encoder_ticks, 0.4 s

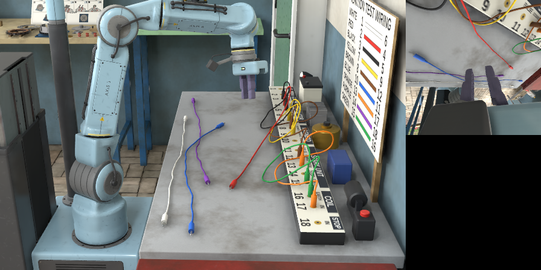R joints -58 9 -41 92 -39 98 -47, 460 107 139, 8 -26 -96, 57 -78 26, 21. Torso joints 276. Base. Camera 412 -1302 597, -5 92 -38, 100 4 -1
1394,2153,1576,3089,1600,3159,1508,21,276,0,0,2048

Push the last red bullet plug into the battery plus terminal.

1470,2152,1557,3122,1489,3236,1260,21,276,0,0,2048
